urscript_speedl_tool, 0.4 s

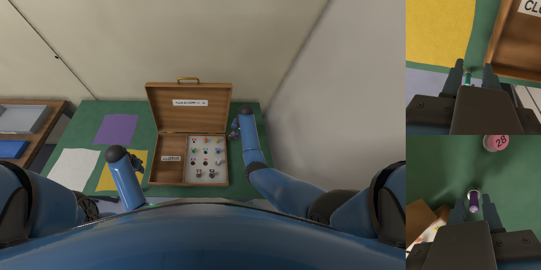R 216 812 468, 0 100 0, 90 0 -44, 31. L -336 756 218, 0 100 0, 100 0 -1, 35. Base. Head 0 60. Camera 874, 0 87 50, 100 0 0

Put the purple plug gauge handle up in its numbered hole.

speedl(in_tool([0.000, 0.000, 0.037, 0.00, 0.00, 0.00]), a=5) # right
rq_move(172) # right
speedl(in_tool([0.000, 0.000, 0.000, 0.00, 0.00, 0.00]), a=5) # left
rq_move(161) # left
set_base([0.000, 0.000, 0.000])
set_head([0.00, 0.00])
